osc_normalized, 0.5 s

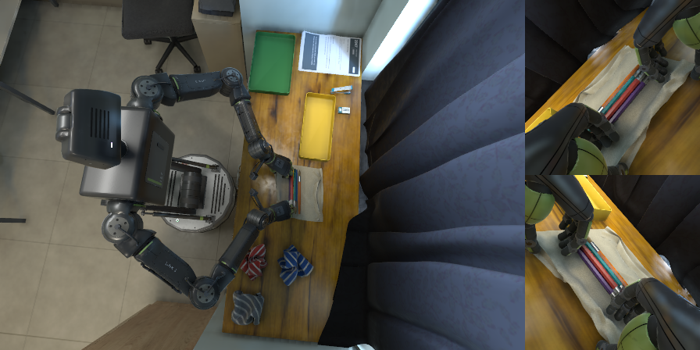R 529 -101 766, -2 3 -100, 91 41 -1, 36, tips 15 21 124, 21 72 125, 4 72 125, -13 73 121, -28 75 109. L 522 52 768, 0 -3 -100, -96 29 -1, 29, tips 15 -25 125, 21 -69 125, 4 -69 126, -13 -70 122, -27 -72 109. Base. Camera 467 -190 1922, -2 20 -98, 100 8 0

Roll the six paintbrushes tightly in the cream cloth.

[-0.007, 0.001, -0.030, 0.001, -0.005, -0.001, 0.25, 0.000, 0.000, 0.000, 0.000, 0.000, 0.000, 0.000, 0.000, 0.000, 0.000, 0.000, 0.000, 0.000, 0.000, 0.000, -0.002, 0.004, -0.033, 0.000, 0.000, 0.000, 0.40, 0.000, 0.000, 0.000, 0.000, 0.000, 0.000, 0.000, 0.000, 0.000, 0.000, 0.000, 0.000, 0.000, 0.000, 0.000, 0.000, 0.000, 0.000]
